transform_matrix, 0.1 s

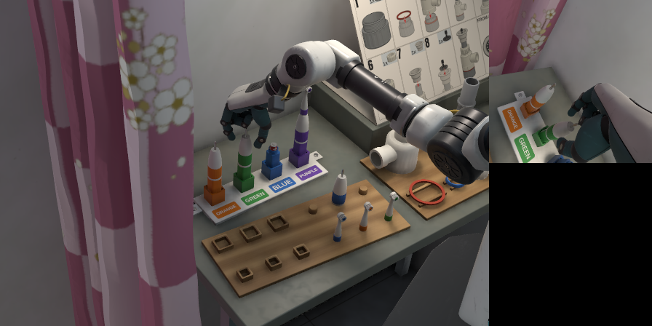R 605 -319 932, 0 0 -100, 98 18 1, 23, tips 15 20 124, 15 73 125, 7 43 73, -10 41 64, -22 39 58. Base. Camera -25 711 1930, 39 -64 -66, -84 -55 4
matrix: -0.184 0.983 0.005 0.605 0.983 0.184 0.003 -0.319 0.002 0.005 -1.000 0.932; gripper: 0.023; thumb: 0.015 0.020 0.124; index: 0.015 0.073 0.125; middle: 0.007 0.043 0.073; ring: -0.010 0.041 0.064; little: -0.022 0.039 0.058
base: 0.000 0.000 0.000

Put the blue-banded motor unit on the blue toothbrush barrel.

matrix: -0.184 0.983 0.005 0.605 0.983 0.184 0.003 -0.319 0.002 0.005 -1.000 0.959; index: 0.016 0.073 0.125; middle: 0.007 0.044 0.073; ring: -0.010 0.041 0.066; little: -0.021 0.039 0.060
